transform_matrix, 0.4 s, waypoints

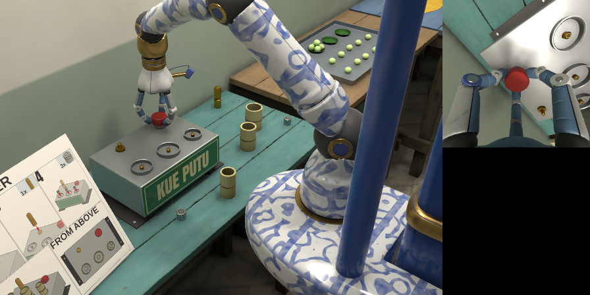R 567 23 883, 0 1 -100, -48 88 1, 36, tips 0 -25 146, 24 13 146, -22 12 146. Base. Camera -276 788 1573, 52 -63 -57, -77 -63 0
matrix: -0.876 -0.483 0.000 0.567 -0.483 0.876 0.006 0.023 -0.003 0.006 -1.000 0.883; gripper: 0.036; thumb: 0.000 -0.025 0.146; index: 0.024 0.013 0.146; middle: -0.022 0.012 0.146
base: 0.000 0.000 0.000

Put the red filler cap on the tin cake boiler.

matrix: -0.900 -0.437 0.000 0.567 -0.437 0.900 0.006 0.024 -0.003 0.005 -1.000 0.881; gripper: 0.021; thumb: 0.000 -0.013 0.141; index: 0.008 0.001 0.138; middle: -0.009 0.004 0.140
